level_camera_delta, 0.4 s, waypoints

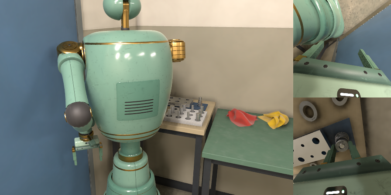R -27 520 1751, 0 100 1, -89 0 47, 39. L -287 673 1049, 0 100 0, -95 0 -31, 110. Base. Camera 1448, 0 31 95, 100 0 0

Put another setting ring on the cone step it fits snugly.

R500506500500500500490 L500500500 B500500500
